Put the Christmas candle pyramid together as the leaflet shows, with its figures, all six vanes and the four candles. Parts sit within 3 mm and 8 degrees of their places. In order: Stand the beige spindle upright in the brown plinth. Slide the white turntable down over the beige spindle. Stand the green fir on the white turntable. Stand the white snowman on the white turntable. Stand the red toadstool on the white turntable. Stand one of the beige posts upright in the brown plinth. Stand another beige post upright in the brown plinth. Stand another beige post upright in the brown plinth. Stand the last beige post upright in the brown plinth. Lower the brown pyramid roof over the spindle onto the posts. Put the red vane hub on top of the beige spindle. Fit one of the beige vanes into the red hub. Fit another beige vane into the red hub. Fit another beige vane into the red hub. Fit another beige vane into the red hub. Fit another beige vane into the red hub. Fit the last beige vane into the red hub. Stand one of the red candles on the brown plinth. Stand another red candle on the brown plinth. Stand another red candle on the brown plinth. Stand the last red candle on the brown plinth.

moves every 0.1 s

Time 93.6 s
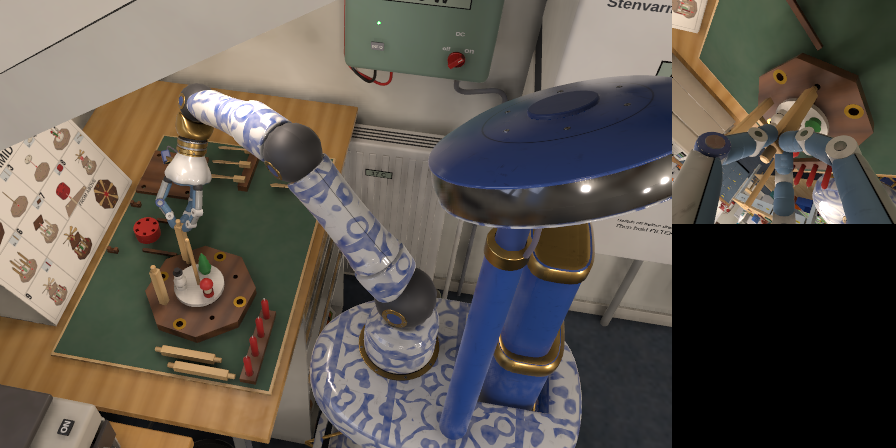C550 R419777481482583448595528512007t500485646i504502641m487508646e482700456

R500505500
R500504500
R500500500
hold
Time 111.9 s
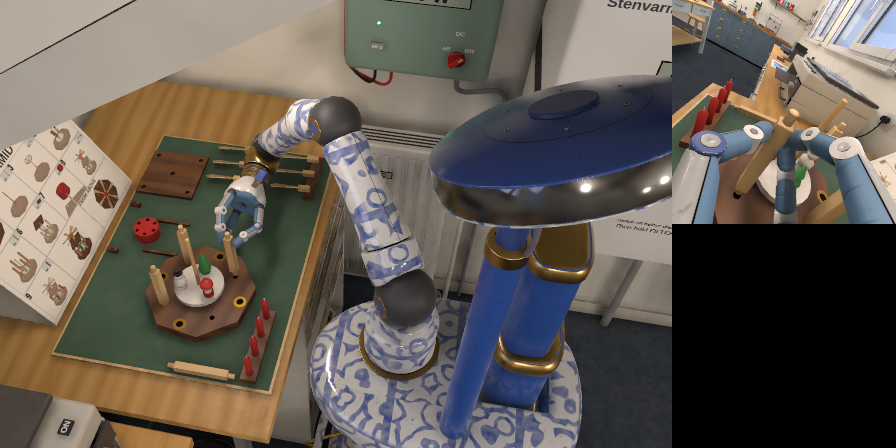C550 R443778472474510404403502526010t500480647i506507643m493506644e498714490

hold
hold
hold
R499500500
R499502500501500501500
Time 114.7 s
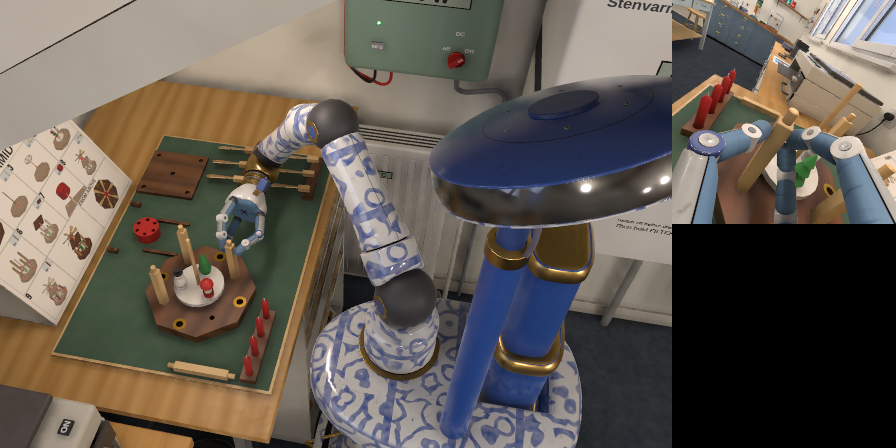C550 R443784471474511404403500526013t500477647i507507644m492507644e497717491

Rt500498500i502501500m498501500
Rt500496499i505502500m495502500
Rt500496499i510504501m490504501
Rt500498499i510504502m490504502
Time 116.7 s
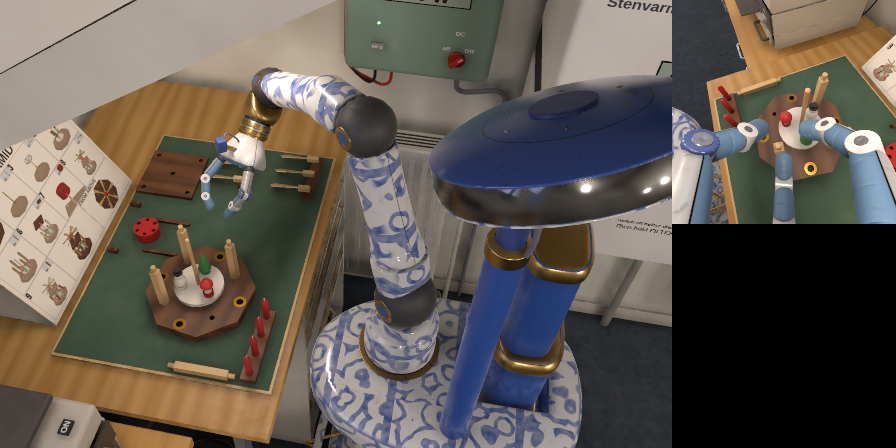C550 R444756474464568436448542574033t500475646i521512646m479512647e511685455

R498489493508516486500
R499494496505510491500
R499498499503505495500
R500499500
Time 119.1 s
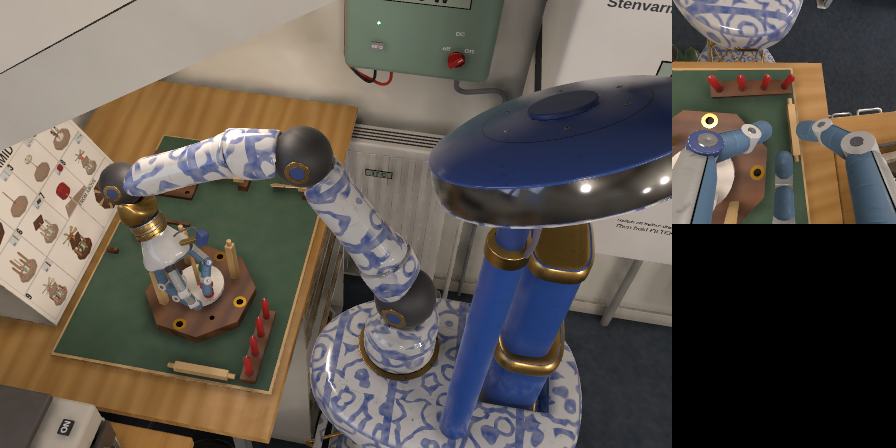C550 R435770429544583467438502421027t500478646i519511647m481511646e487694447

R492525473488467499500
R493528474487468499500
R494531478485468498500
R495533481484469497500
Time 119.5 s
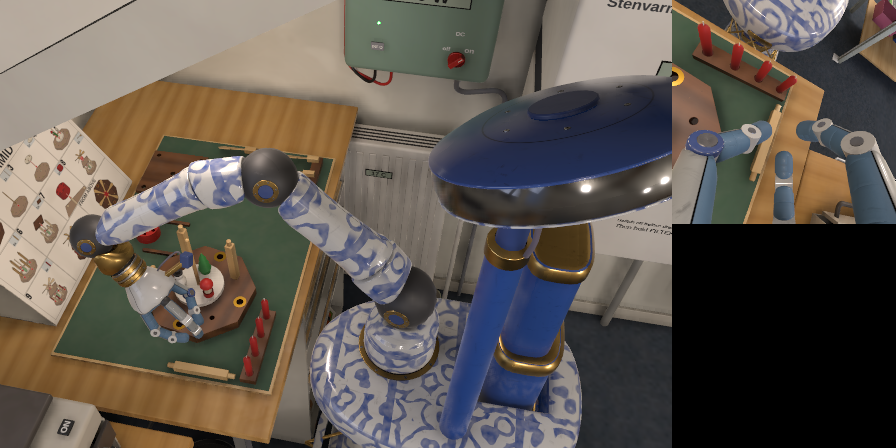C550 R433782419561576476481485403027t500478646i519511647m481511646e472705446

R496535485484471496500
R497535489484474496500
R498532492486479497500
R499528495489484498500
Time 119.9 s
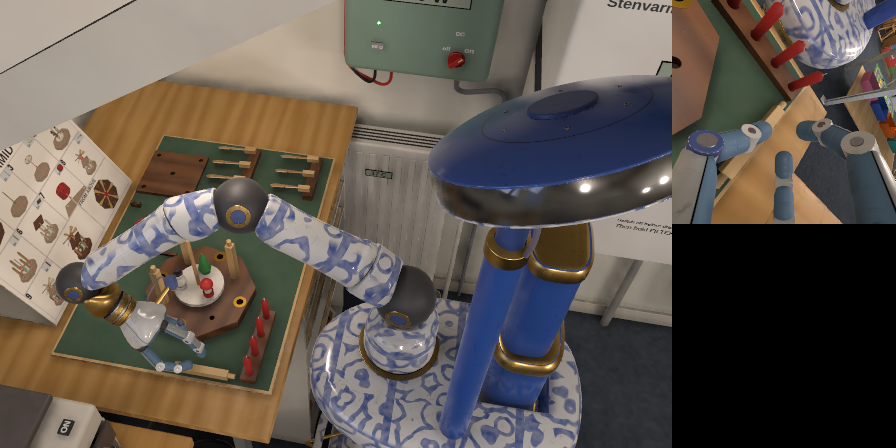C550 R432794415572568484510467406027t500478646i519511647m481511646e460721445

R500519498494491499500
R500511500498496500500
R500505500
R500501500500500500500
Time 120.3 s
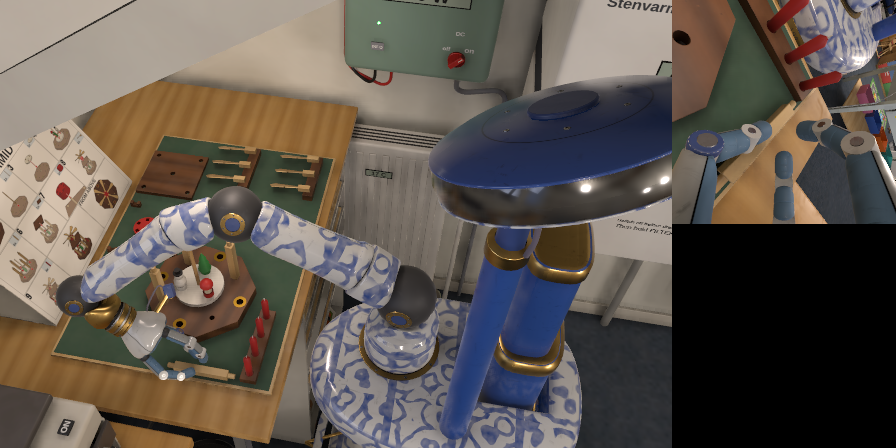C550 R432800414574566487518462409027t500478646i519511647m481511646e457726444

hold
hold
R500504500
R500509501
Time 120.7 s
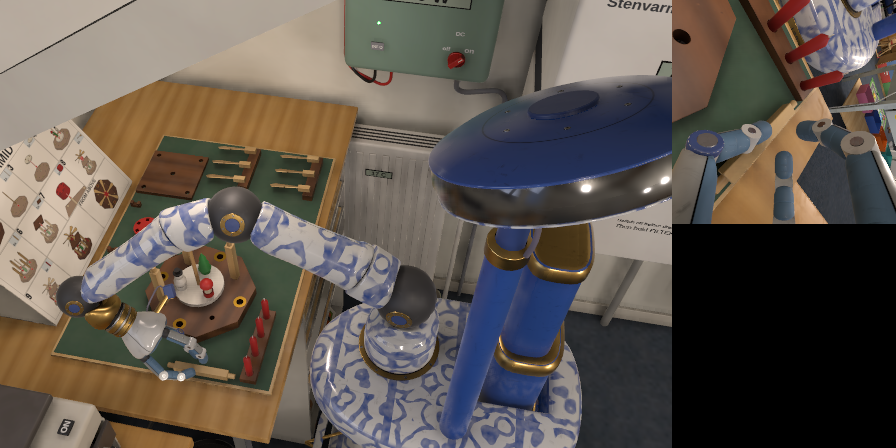C550 R432801414574566487518462409027t500478646i519511647m481511646e457726444

R500514501
R500517501
R500514500
R500508500
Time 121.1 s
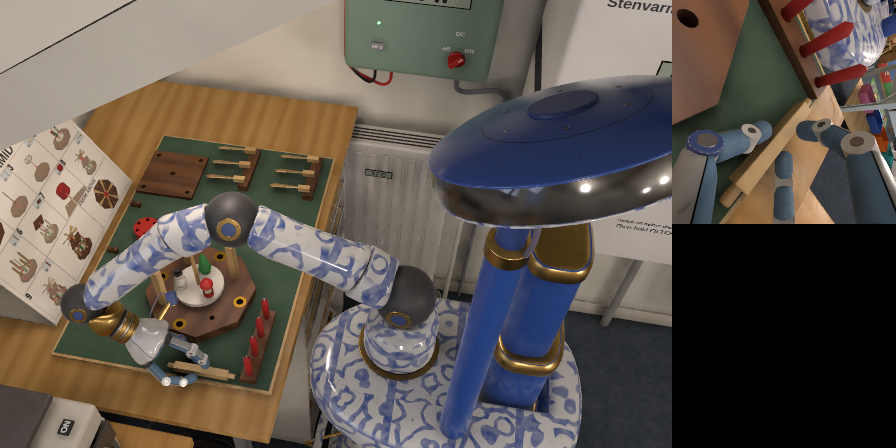C550 R432807415574566487518462409027t500478646i519511647m481511646e455730444

R500503500501500501500
hold
hold
Rt500502500i498498500m502499500
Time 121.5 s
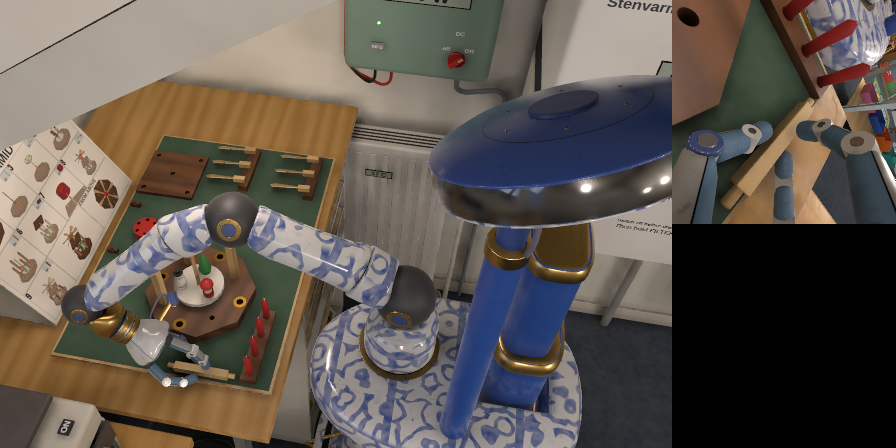C550 R432808415574566487518463409027t500479646i519511647m481511646e455730444

Rt500504500i496497500m504498500
Ri496497500
Rt500504500i495498500m504498500
Rt500500501i498499499m501499499
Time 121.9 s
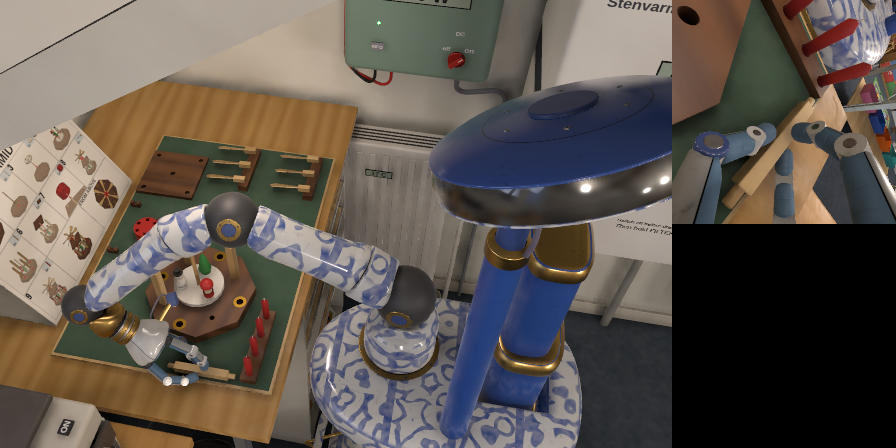C550 R432808415574566487518462409018t500483646i514508647m485509647e455730444

Rt500505498i493496496m507496496
Rt500509495i488493493m512492493
Rt500512494i486492492m514491492
Ri491495495
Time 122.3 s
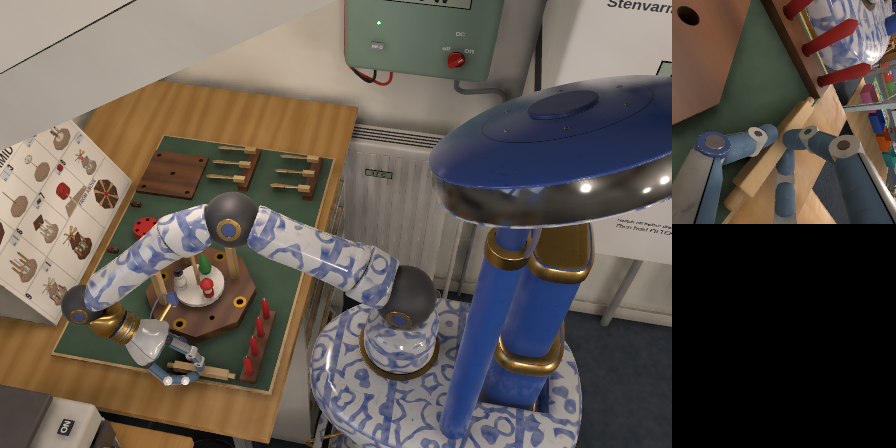C550 R432808415574566487518462409009t500485645i506504642m488509645e455730444

Rt500509496i496497498m510491495
Rt500507497i499499500m507492496
hold
Rt500508496
R500499500m506491495
R500497500
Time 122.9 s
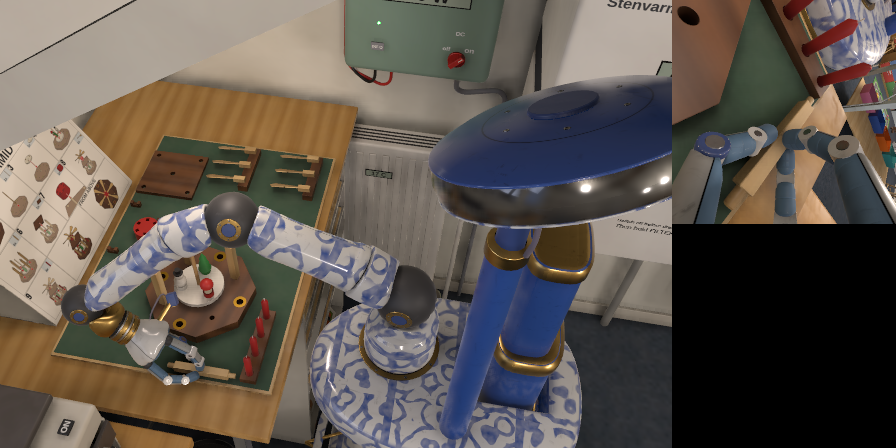C550 R432808415574566487518462409009t500484646i506504643m488509645e455730444

R500493500501501500500
R500487501505503501500
R501481502512505502500i499499499m506490496
R502477504521509503500
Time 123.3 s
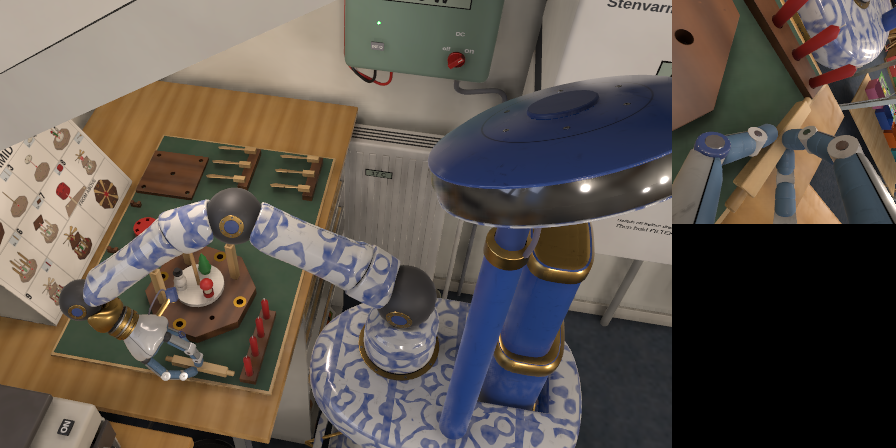C550 R432803415572568490515470406009t500484646i506503643m488509645e457725443

R502474507529514505500t500509496i498498498m507488495
R503472511535518509500t500511495i496498498m509487493
R504471516538520511500t500512494i495497497m510486492
R504471520538522514500i496498498
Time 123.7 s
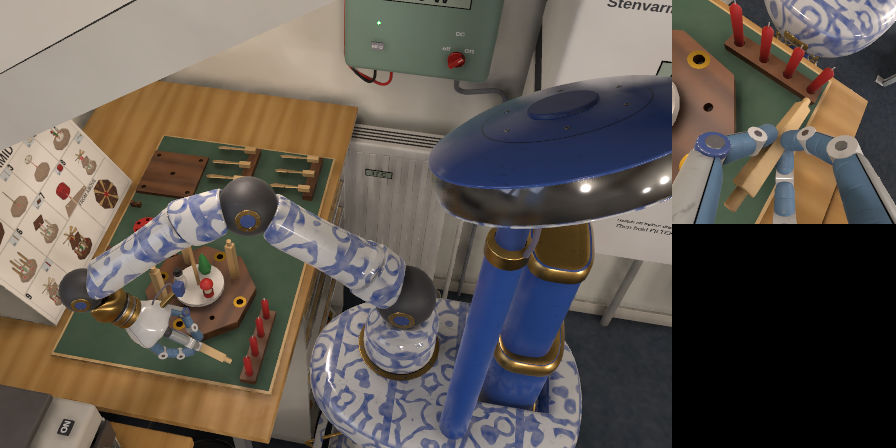C550 R433792420562578507491517402008t500484646i505502642m487508646e466710435

R504473522537523516500i497498498m510486492
R505474524535524519500
R505477524534525521500
R506482523533526524500t500513493i498499499
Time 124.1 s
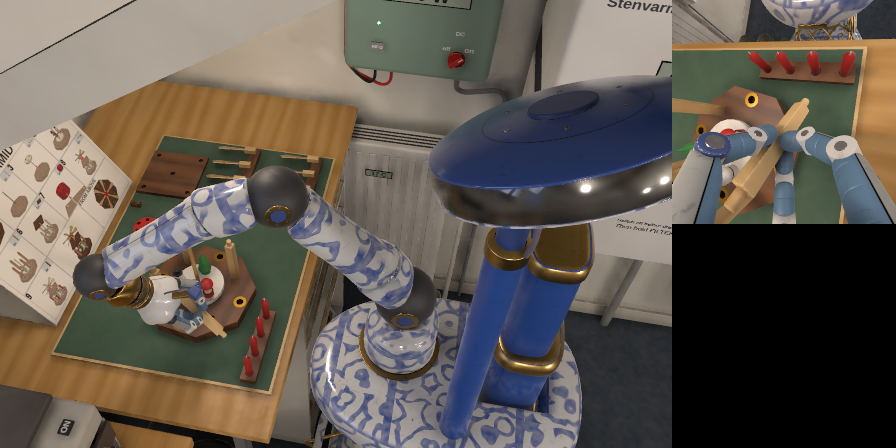C550 R434782431544585529449551430007t500484646i504502641m487508646e479697429

R505488521531525526500
R504495517527524527500
R503503512523522527500i499500500m510485492
R502510507518518522500
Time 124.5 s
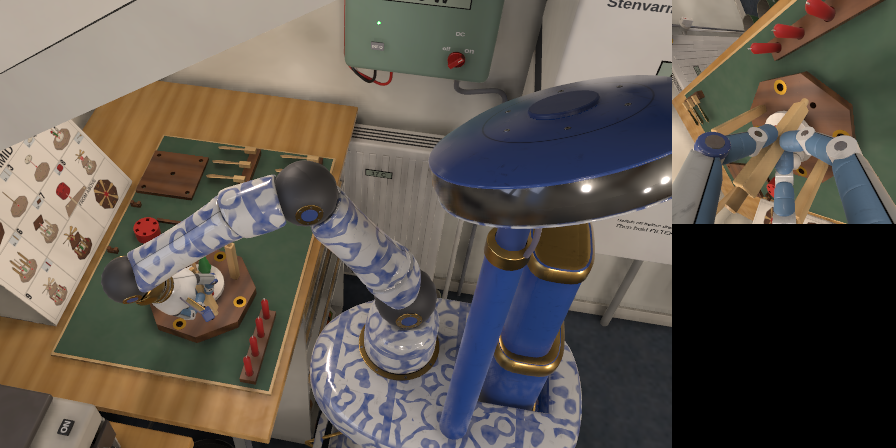C550 R435780439525584549413541473007t500485645i504502641m487508646e490690424

R502513504513513517500
R500512502507507510500m510484491
R500508500
Ri501500500
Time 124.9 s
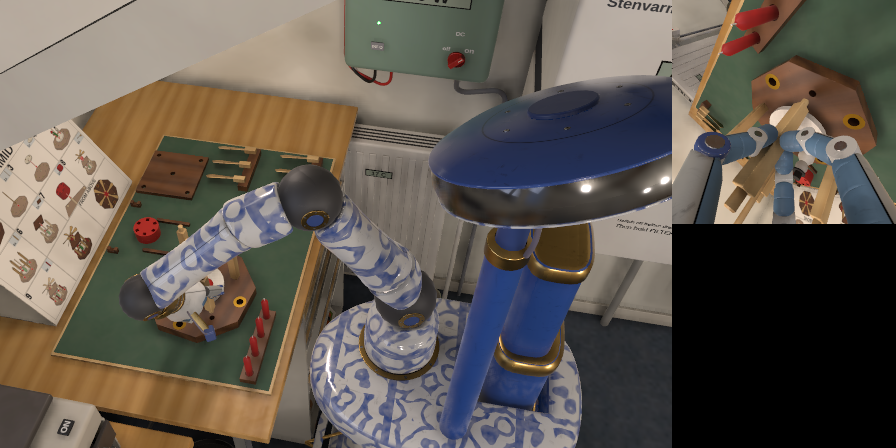C550 R435784440517581555405528489007t500485645i504502642m487508646e491690422

R500501500
hold
R500500500
hold
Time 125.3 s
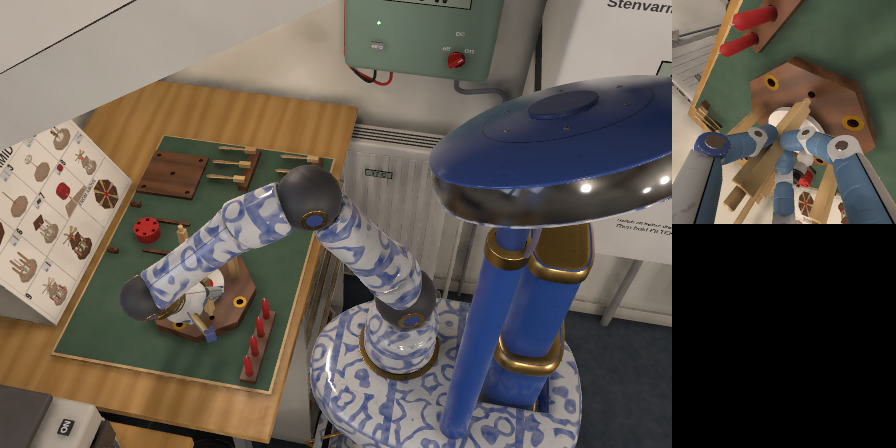C550 R435784440517581555405528489008t500485645i505503642m487507646e490690422

R500502499
R500504499
R500505500
R501505500
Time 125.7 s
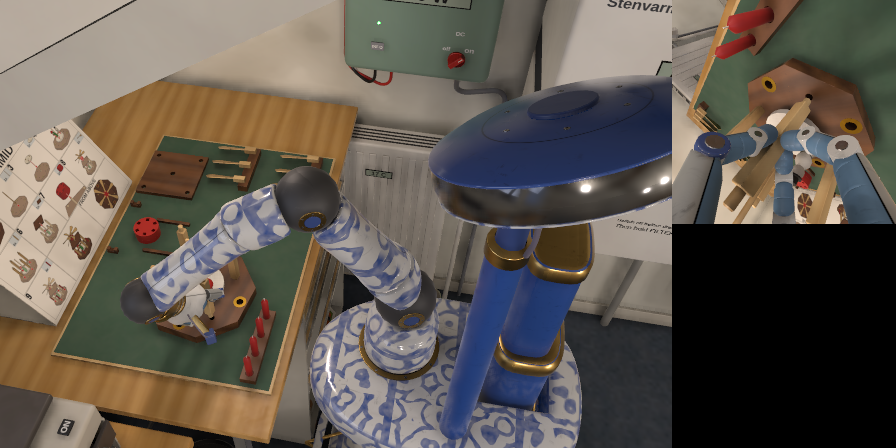C550 R435786440517581555405528489008t500485645i505503642m487507646e490690421

R501505500t499512494i501500501m510485491
R500505500
R500504500
R500504500i493497495m511487492
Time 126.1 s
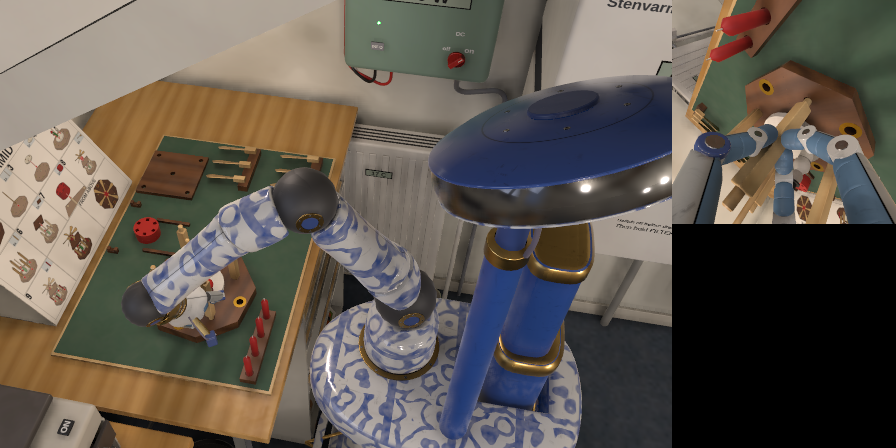C550 R435788440517581555405528489008t500485645i506503642m487507645e489691421

R500505500
R500499500t499512494i497499499m510486492
Rt499512494i501500501
Rt499512494i500500501
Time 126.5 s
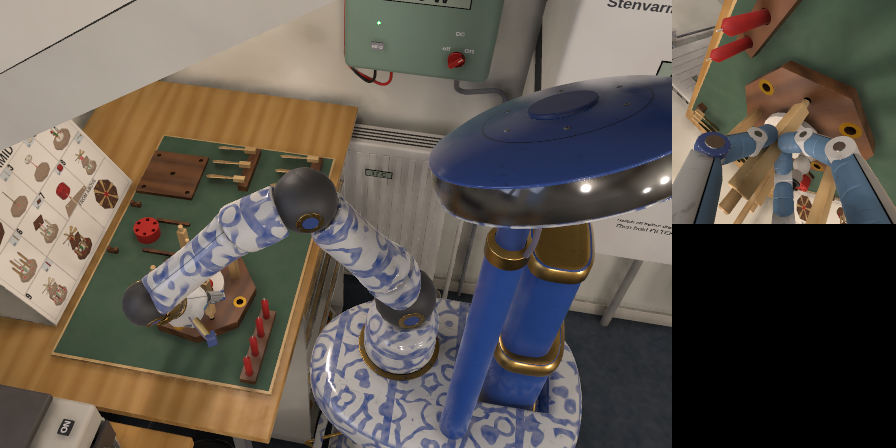C550 R435788440517581555405528489007t500485645i503501641m486507646e489690421

hold
hold
R500500500
Rt499512494i499500499m511487492
R500497500
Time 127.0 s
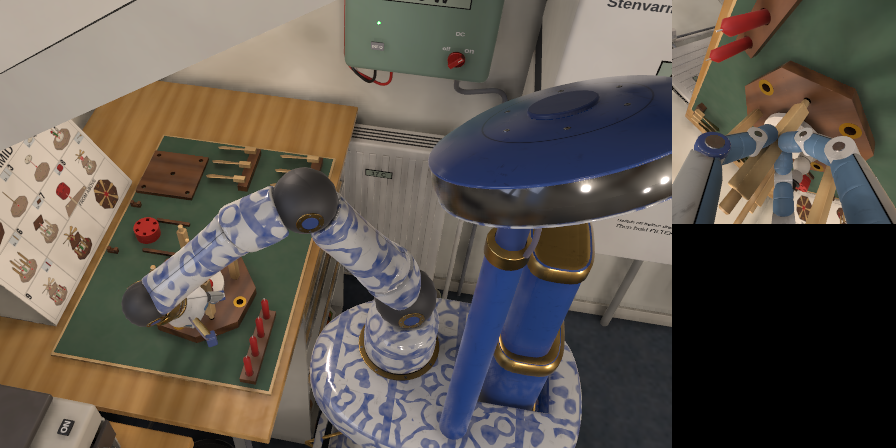C550 R435788440517581555405528489007t500485645i503501641m486507646e489691421

R500495500500500499500
R500498500t499512494i498499499
hold
R500501500
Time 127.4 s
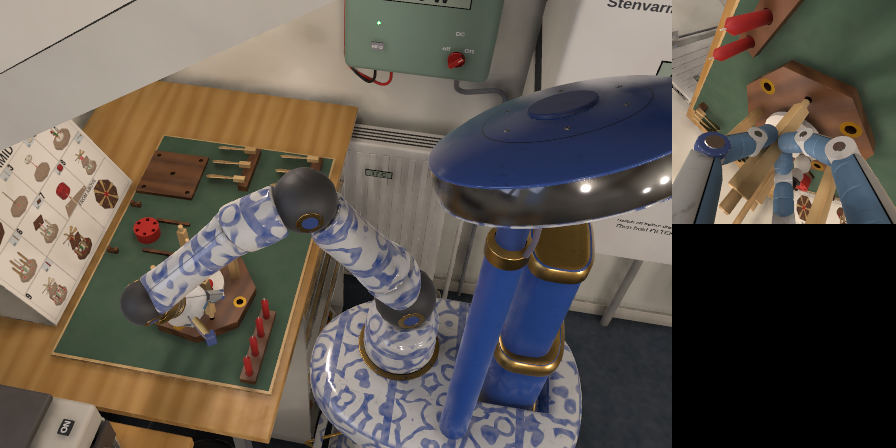C550 R435787440518581555405529489006t500485645i503501641m486507646e489691421

hold
hold
R500501500500499500500
R500503499t499512494i498498498
R499504499500499500500
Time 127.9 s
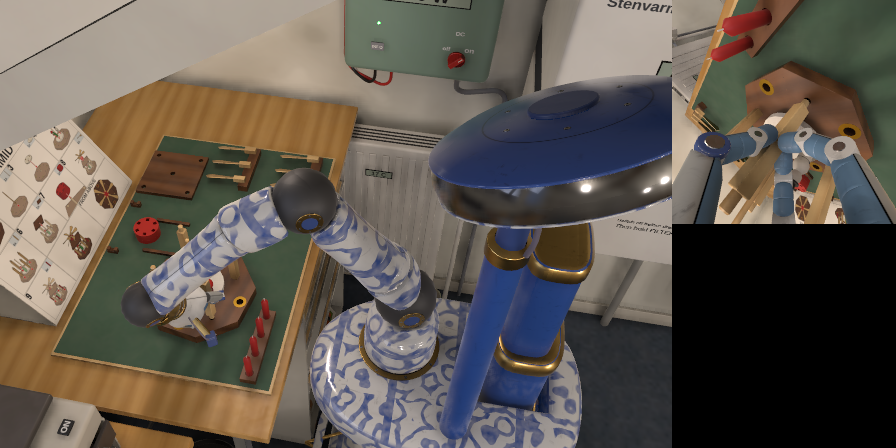C550 R435788439518581556405529488006t500485645i502501641m486507646e489691421

R499504499
R500504500
R501504500499499500500
R500504500
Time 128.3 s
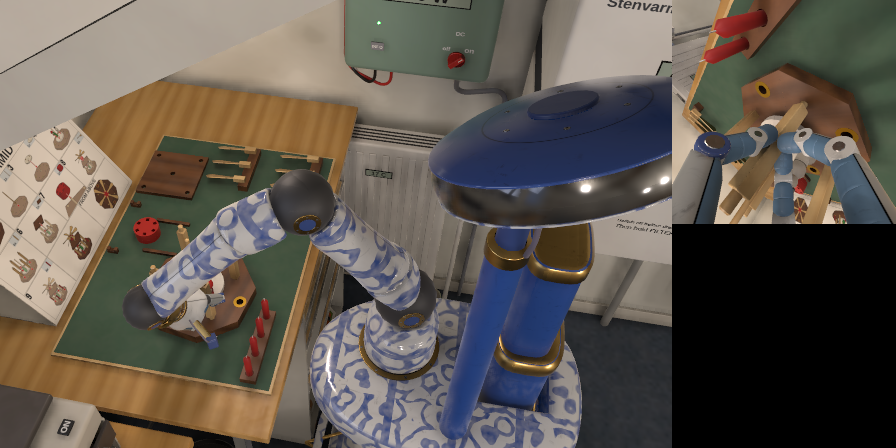C550 R435790439517581555405529487006t500485645i502501640m486507646e488691421

R500505500500498500500
R500506500500498500500
R500506500499498499500
hold
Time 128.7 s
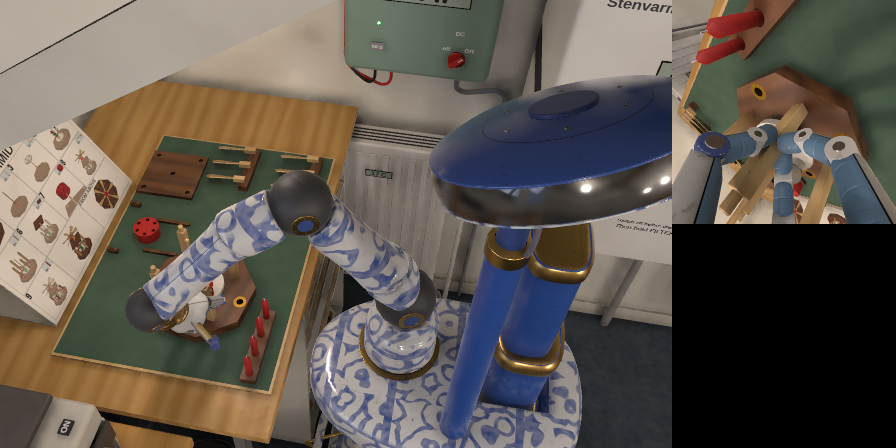C550 R435792439516582555406530484006t500485645i502501640m486507646e487692421

R500502500500499500500
R500500500500500500500t499511494i498499498m511488492
hold
R500500501
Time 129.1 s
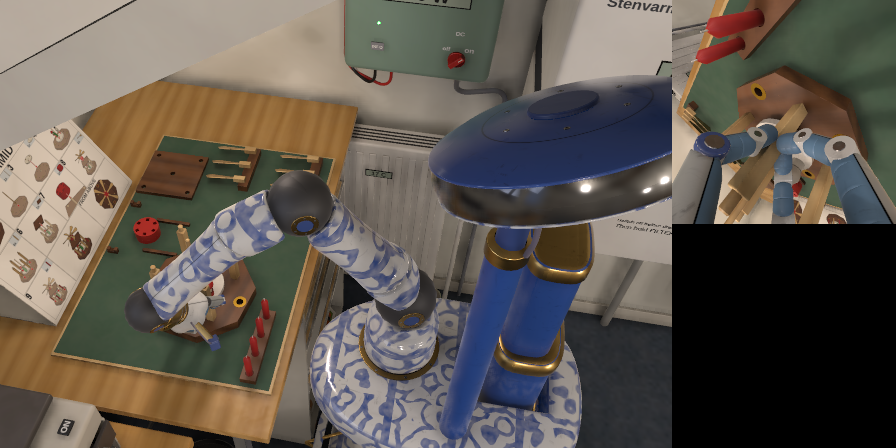C550 R435792439516582555406530484006t500484645i502500639m486507646e487692421

Rt499512494m512488492
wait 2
Rt499507497i499499500m507493496
Rt500501500i499500500m501499500
Rt500499500i501500500m499500500
Rt500499500i502501500m499500500
Rt500498499i503502500m498500499
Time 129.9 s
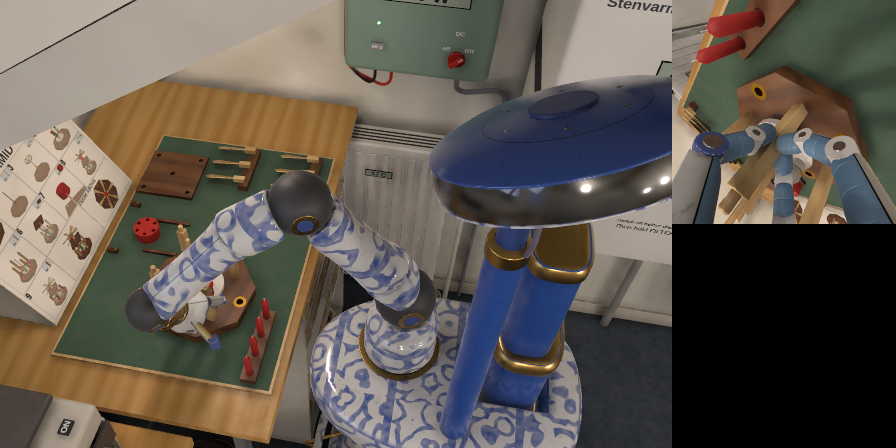C550 R435792439516582555406530484009t500483646i502500639m485508646e487692421

Rt500498499i503502500m498501499
Rt500496500i503502501m496502500
Rt500497500m497501500
Rt500498501i509505504m498501501
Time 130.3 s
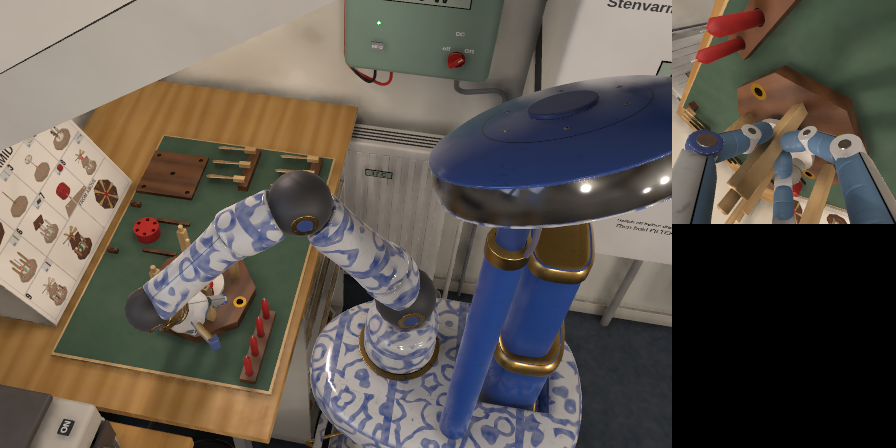C550 R435792439516582555406530484016t500479646i505503640m482510646e487692421

Rt500499501i511507506m499501501
R500499499t500499501i511507505
R499497497i507505503m500501500
R497493493i504503502m500501500
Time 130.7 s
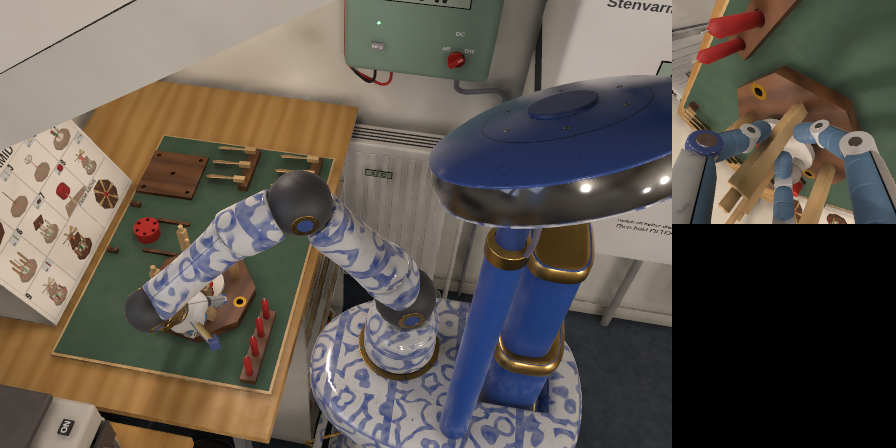C550 R435792439517582555406530484027t500478647i517510645m480511647e487692421

R496487490500499500500i503502501
R495478489499497500500i502501501
R494466491497495499500
R493455498495491497500
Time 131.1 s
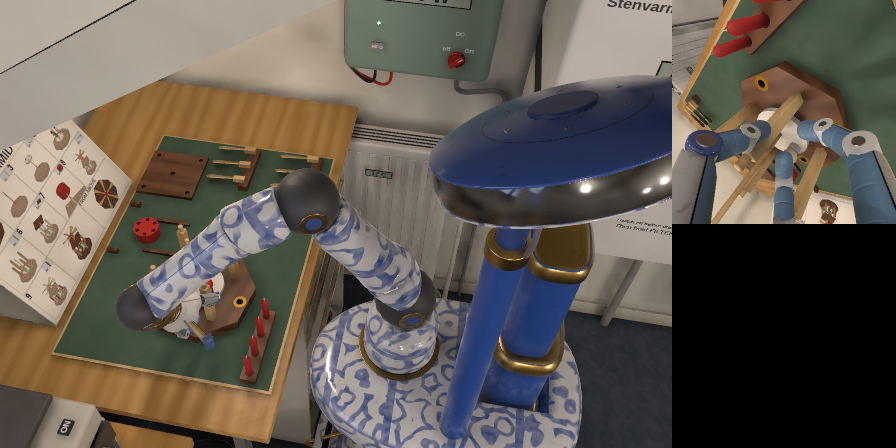C550 R433782434515583554407530480029t500477647i520512647m481511647e491690421

R492448508493487496500
R491449521492485496500
R489457535491483496500
R486468547491482496500
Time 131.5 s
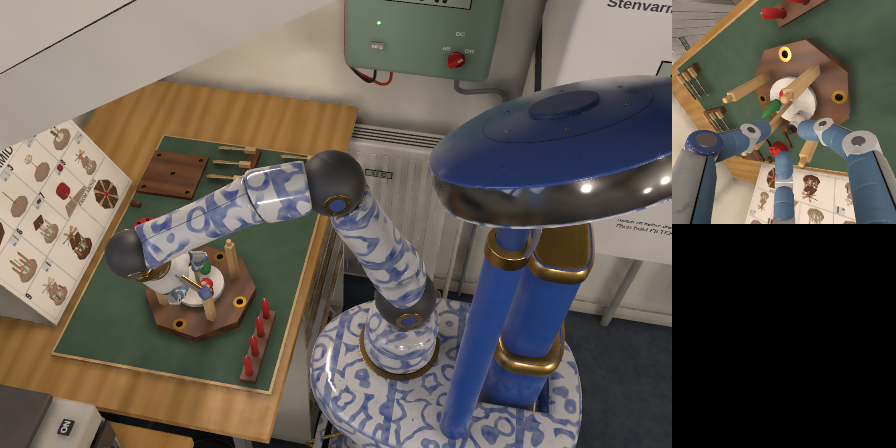C550 R429764440510587548413531461029t500477647i520512647m481511647e499685426

R485481556492481497500
R485492561493482498500
R486502563493483498500
R486510564494484498500
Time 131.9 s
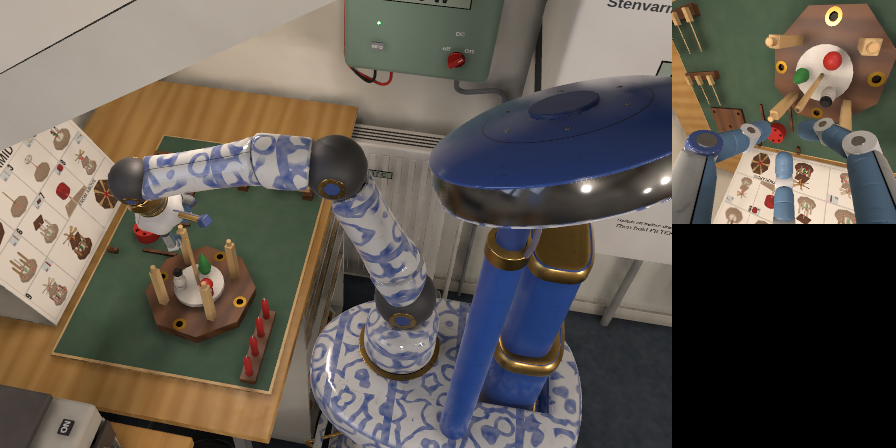C550 R421758466502592538431529434029t500477647i520512647m481511647e499685434

R487516563495484499500
R488519563495484500500
R488523563495485500500
R488526560496485501500
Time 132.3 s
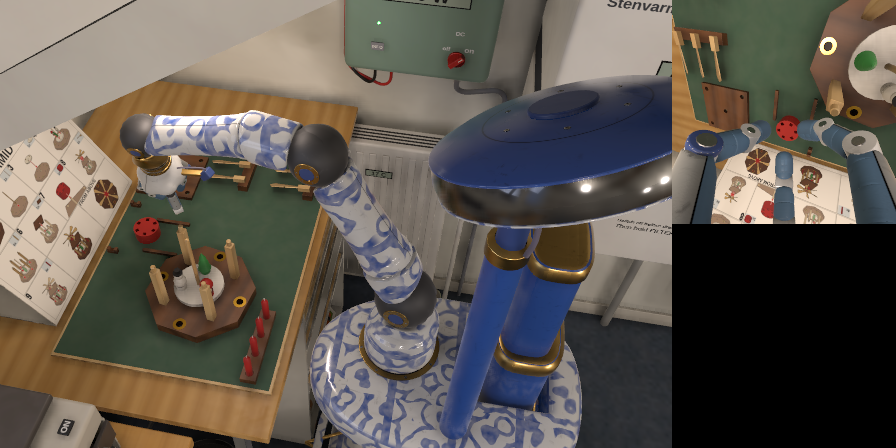C550 R414765491496595530448524418029t500477647i520512647m481511647e491691445

R488529559496485501500
R489531558496484501500
R489534557496483501500
R490537554496482502500
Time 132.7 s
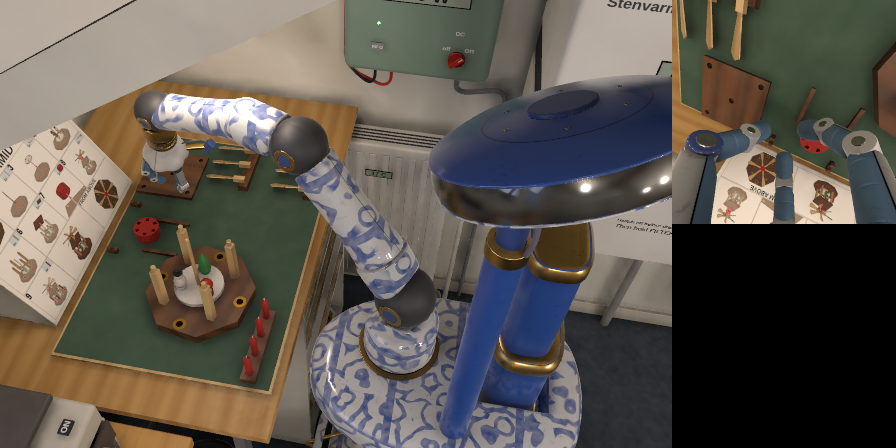C550 R409776512491597524465519408029t500477647i520512647m481511647e484702462

R491540550496480503500
R493540542496480503500
R495536531497482503500
R497530520498486503500
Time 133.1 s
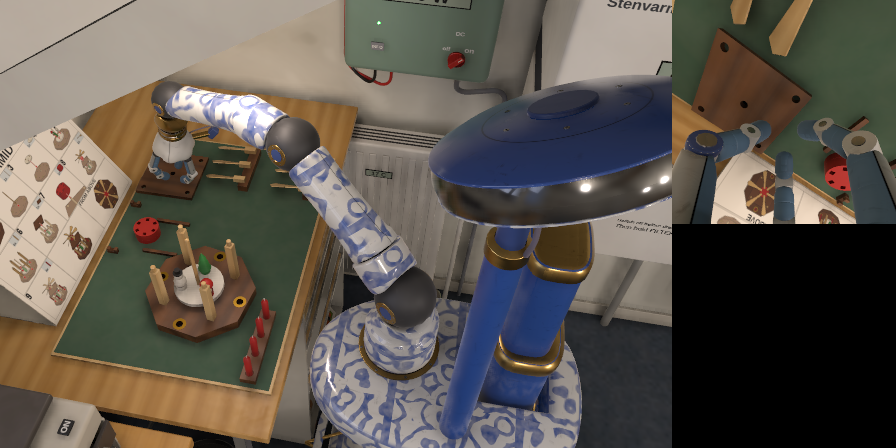C550 R404793532483598513494512401029t500477647i520512647m481511647e480717478

R498520510499491502500
R498512503499495501500
hold
R500501500500500501500
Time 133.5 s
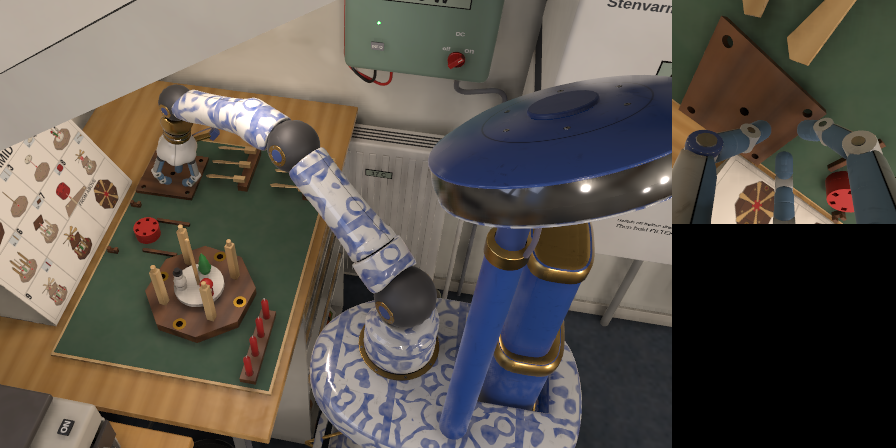C550 R403799535481598510503511401029t500477647i520512647m481511647e480722482

hold
hold
R499505499
R499510499
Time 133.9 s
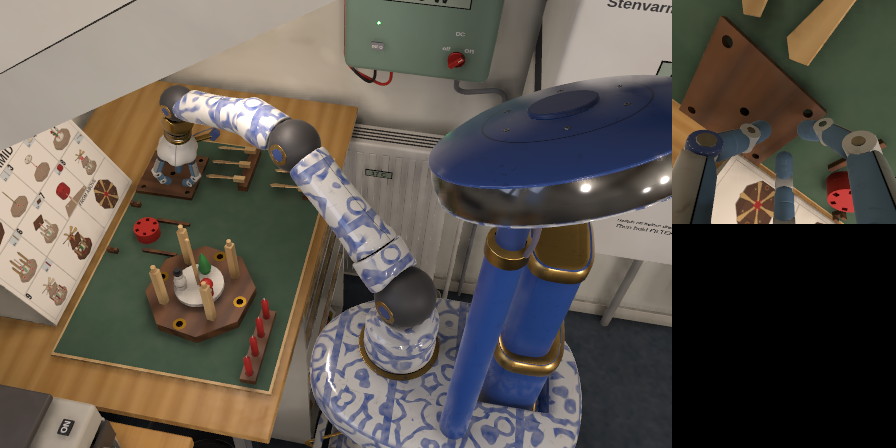C550 R403799535480597510503511401029t500477647i520512647m481511647e480722482

R499514499
R500515499
R500513499
R501508499
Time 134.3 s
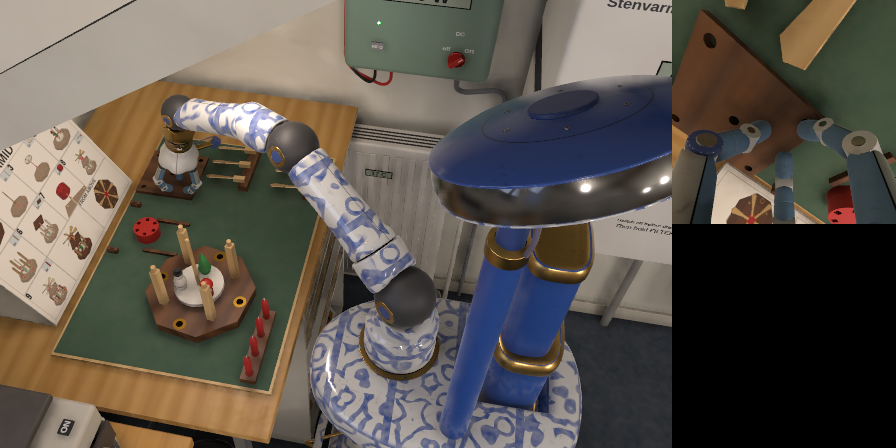C550 R403805535480598510503511401029t500477647i520512646m481511647e479723483

R502503497
R504503495
R507502491
R510501488i504504502
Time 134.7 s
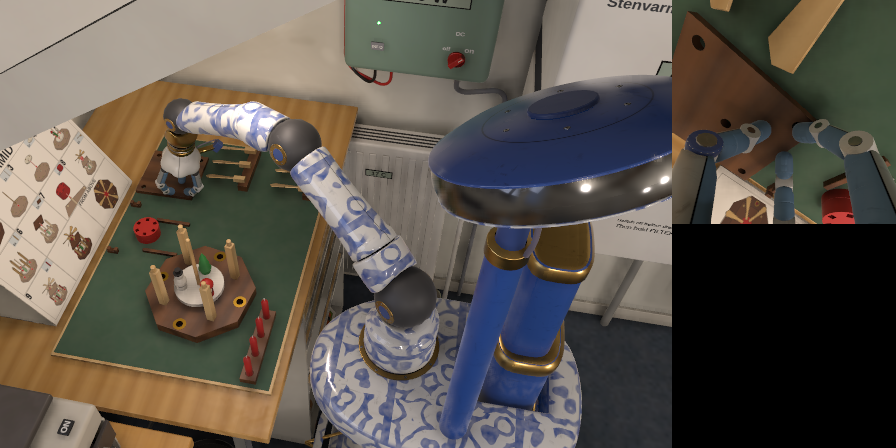C550 R405806533480597510503511401026t500477647i516508645m481511647e481721482

R511501486499500499500i506505503
R512501485i507505503
R512501485
R512500485i503502502
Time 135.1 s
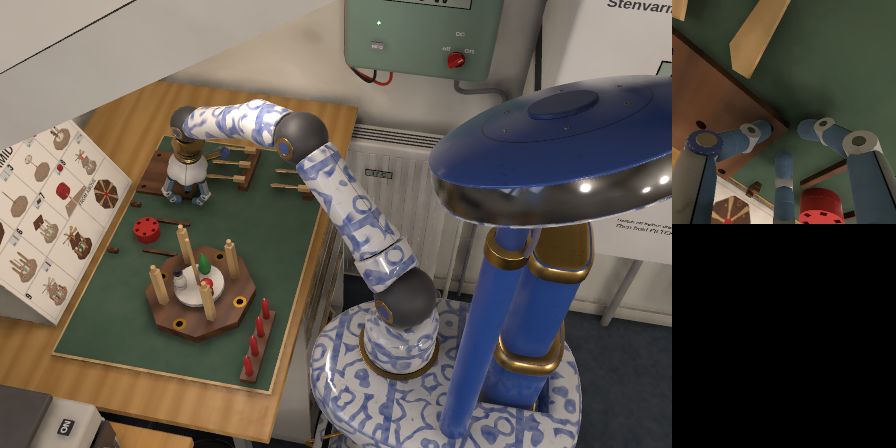C550 R410807527481598510503511401031t500477647i521513647m481511647e484714479

R512499486i499499500
R512499485500500500500
R512499485i498499499
R511499486
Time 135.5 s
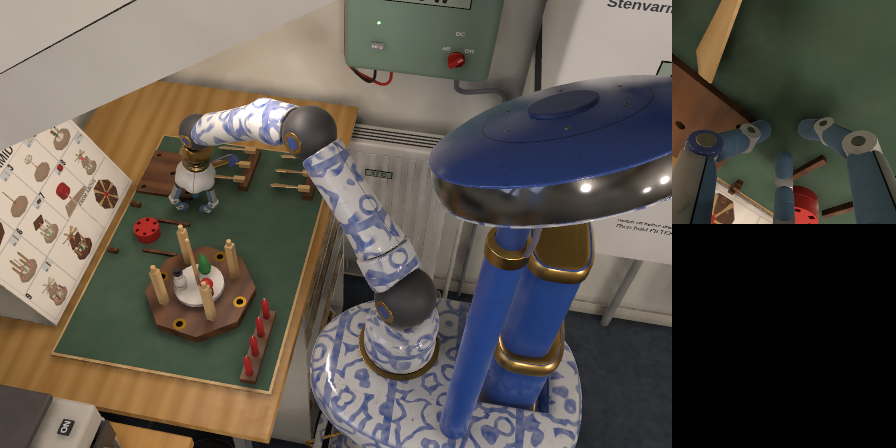C550 R414806522480598510503511401030t500477647i521512647m481511647e488708476

R509499489
R507499492
R504495495
R502491497
